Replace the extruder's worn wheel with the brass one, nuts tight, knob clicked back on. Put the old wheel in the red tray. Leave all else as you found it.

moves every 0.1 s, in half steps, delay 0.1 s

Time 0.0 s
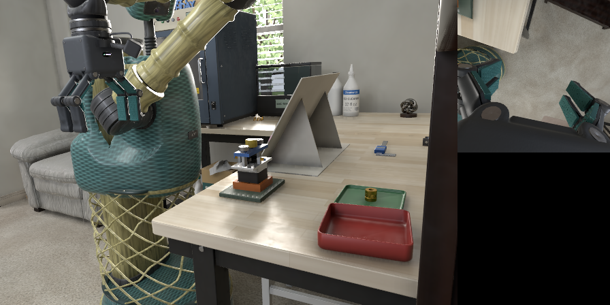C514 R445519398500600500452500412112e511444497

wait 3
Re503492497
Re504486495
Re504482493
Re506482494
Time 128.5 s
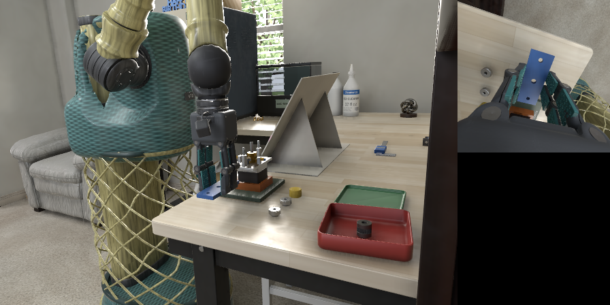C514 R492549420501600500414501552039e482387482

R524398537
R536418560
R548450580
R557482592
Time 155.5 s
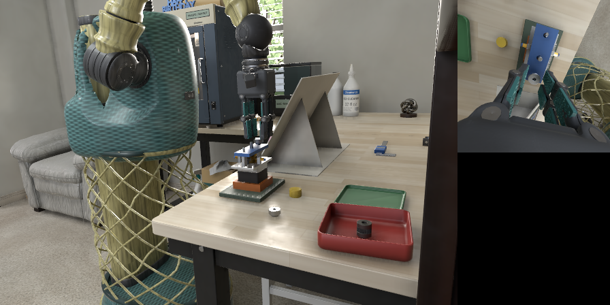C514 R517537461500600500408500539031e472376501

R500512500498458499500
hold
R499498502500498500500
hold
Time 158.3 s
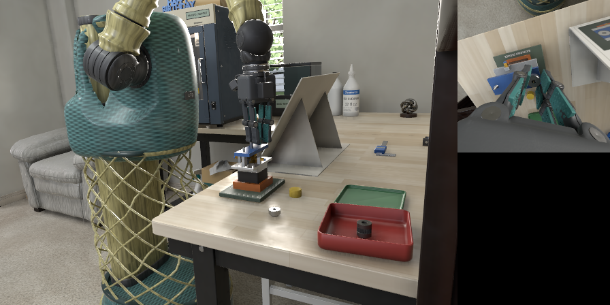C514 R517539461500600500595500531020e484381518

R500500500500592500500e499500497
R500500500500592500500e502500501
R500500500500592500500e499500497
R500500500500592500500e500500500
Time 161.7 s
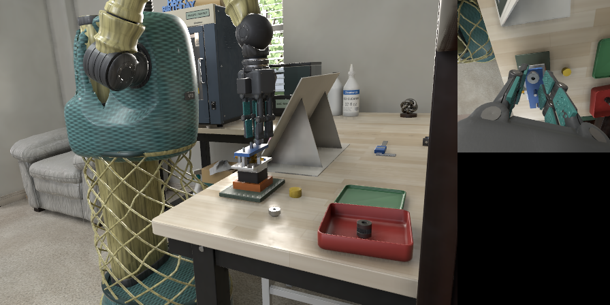C514 R517536461500600500572500430030e471375503

R500500500500400500500
R500500500500400500500
R500500500500400500500
R499500502500400500500
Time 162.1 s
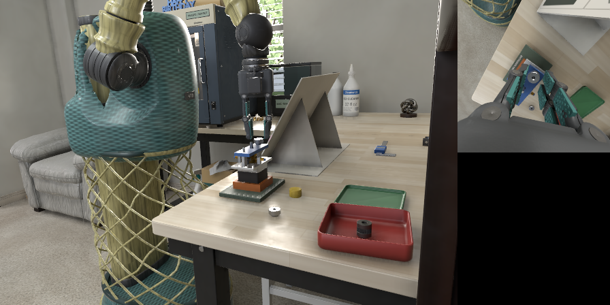C514 R517536461500600500600500499030e471375503

R499500502500398500500
R500500500500398500500
R500500500498402499500
R500500500498402499500
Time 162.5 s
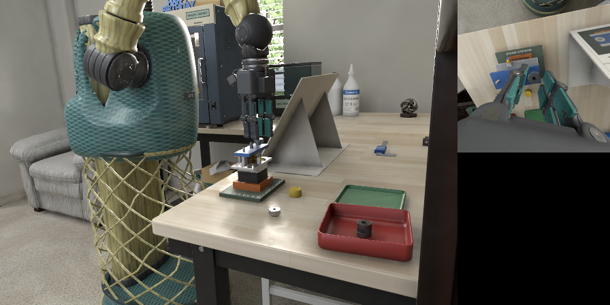C514 R517536461500600500573500568030e471375503

R499500502499398502500
R500500500499398502500
R500500500500400500500
R500498500500400500500
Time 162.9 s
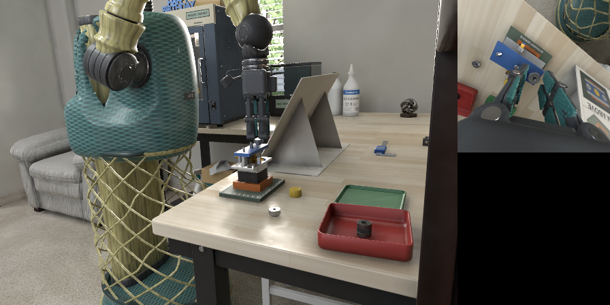C514 R517536461500600500506500600030e471375503

R500498500500400500500
R499500502500400500500
R499502502500400500500
R500504500499400502500
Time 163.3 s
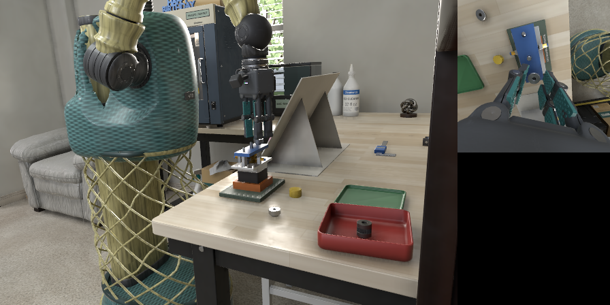C514 R517536461500600500435500576030e471375503

R500508500499400502500
R502516501500402500500
R500518500500420500500
R500512500500458500500
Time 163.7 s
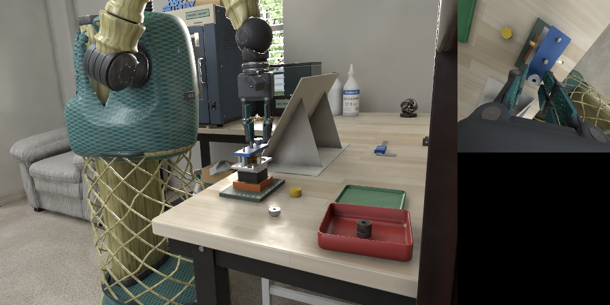C514 R517539461500600500402500517030e473376501

R499502502500488500500
hold
hold
R500500500500502500482
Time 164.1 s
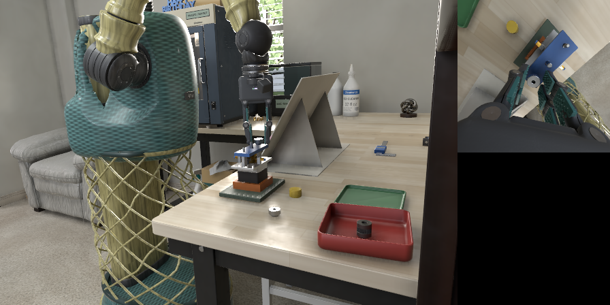C514 R517539461500600500401500512030e473376501

hold
R502500501500500500500
hold
R501500498500514500500
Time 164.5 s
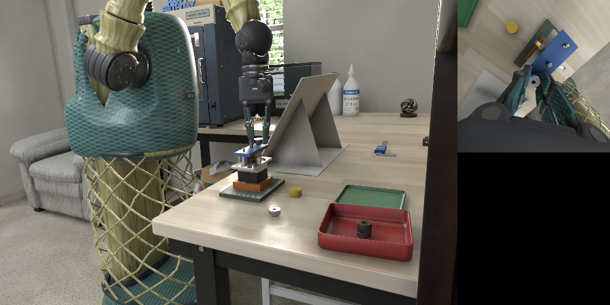C514 R517539461500600500401500512020e473377501

R500500500500550500500
R500500500500584500490
R500500500498606499500
R500500500498610499500
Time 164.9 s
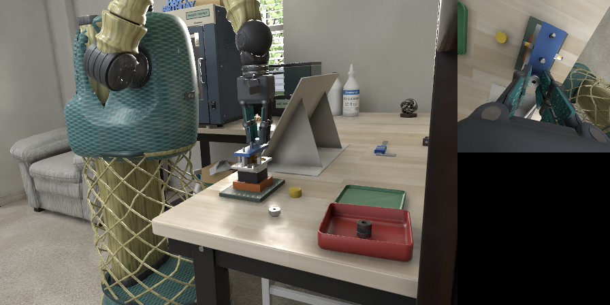C514 R517539461500600501422500563020e480379511

R500500500497602501500e532516552
R500500500499592502500e513506519
R501500498500588500500e504502508
R501500498500588500500e502500501
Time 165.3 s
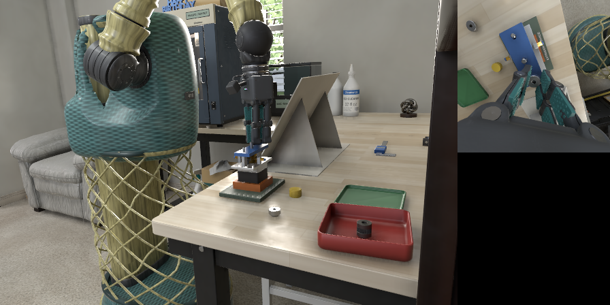C514 R517539461500600500484500599020e484381518

R500500500500588500500e501498498
R500500500500592500500e499498497
R500500500500592500500e497498497
R500500500500592500500e498500499
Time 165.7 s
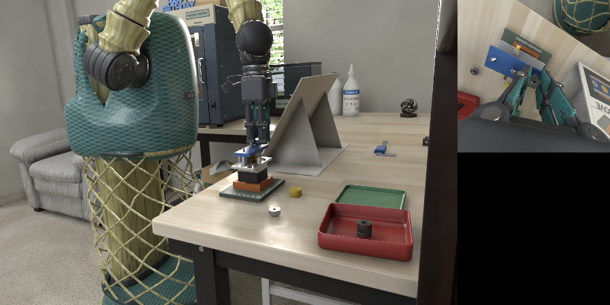C514 R517540461500600500550500587020e484381517

R500500500500592500500e501500503
R500500500500592500500e501498498
R500500500500592500500e499498497
R500500500500594500500e499500502
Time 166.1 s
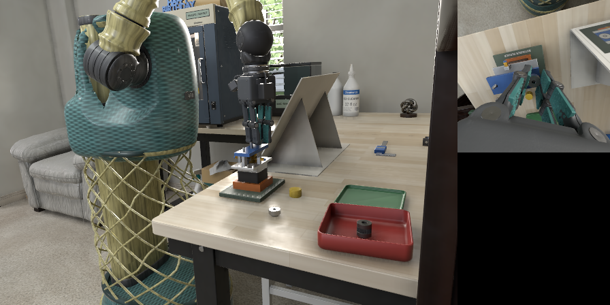C514 R517540461500600500594500534020e484381517

R500500500498594499500e500500500
R500500500498594499500e499498497
R500500500500592500500e501500503
R500500500501592498500e501502503
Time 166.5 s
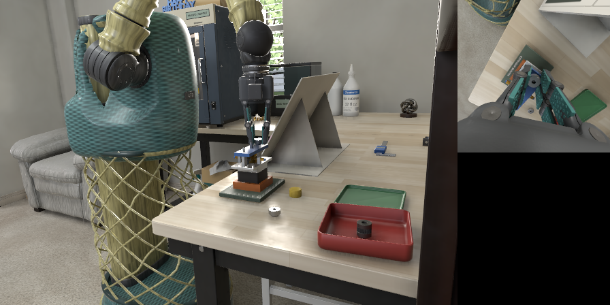C514 R517540461499600500594501466020e484381518

R500500500501594498500e499500497
R500500500500594500500e499498497
R500500500500592500500e499498497
R500500500500592500500e497498497
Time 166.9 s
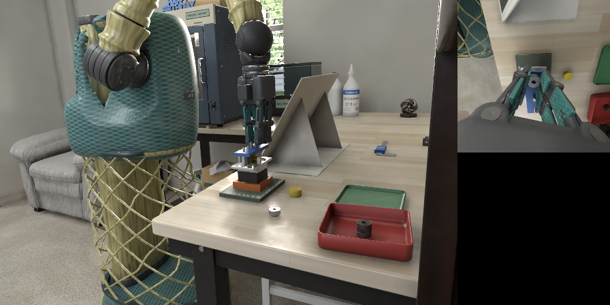C514 R517540461500600500549501413020e484381518

R500500500500592500500e498500499
R500500500500594500500e501500503
R500500500500592500500e501498498
R500500500500588500500e499498497
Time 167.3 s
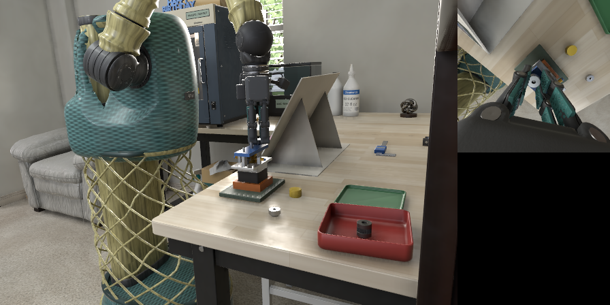C514 R517540461500600500482500402020e484381517

R500500500500568500500e501500504
R500500500500534500500
hold
hold
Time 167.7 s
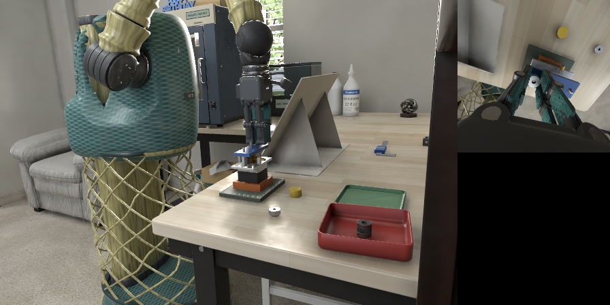C514 R517540461500600500452500412020e484381518

R500500500500500500510
hold
hold
hold
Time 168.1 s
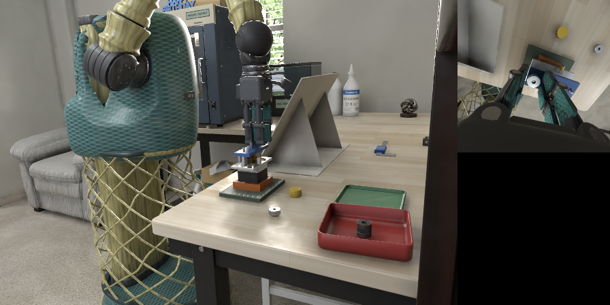C514 R517540461500600500452500412030e485381518

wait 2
R500488500500460500500e476484478
R500478500500420500500e453472458
R498482499500398500500e445472441
R498490499500390500500e449478431
